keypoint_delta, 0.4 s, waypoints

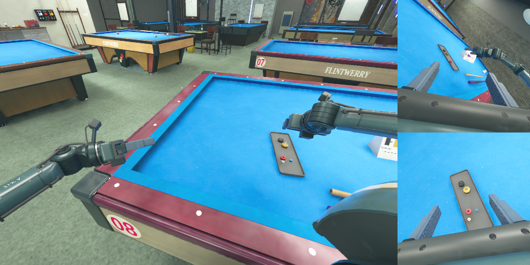R 376 355 512, 28 67 69, 93 -1 -37, 92. L -149 317 394, 92 1 40, 33 -58 -75, 88. Base. Head -24 36. Camera 554, 0 59 81, 100 0 0

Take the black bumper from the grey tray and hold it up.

R533614609512506483466508510 L618498552485522532513474469 B500500500 E500500
